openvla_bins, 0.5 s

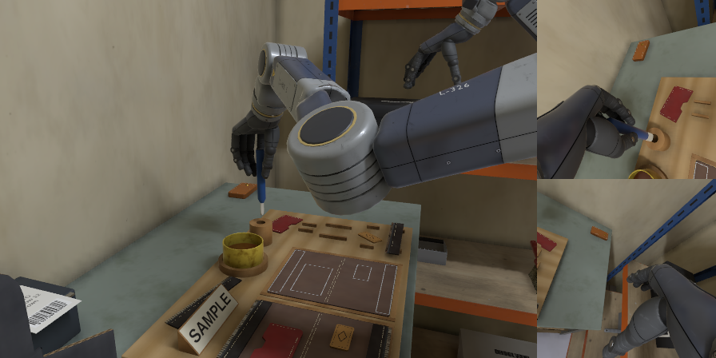R 380 -218 980, 0 96 29, -76 -19 62, 96, tips 15 -12 123, 21 106 124, 4 106 125, -13 107 122, -28 104 102. L -12 -18 850, 0 96 29, 42 27 -87, 10, tips 15 -35 124, 21 -59 125, 4 -60 126, -12 -53 122, -28 -55 109. Base. Camera 1229, 0 -96 -29

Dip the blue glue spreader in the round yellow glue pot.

128 128 128 128 128 128 255 128 128 128 128 128 128 128 128 128 128 128 128 128 128 128 121 132 110 128 128 128 0 128 128 128 128 128 128 128 128 128 128 128 128 128 128 128 128 128 128
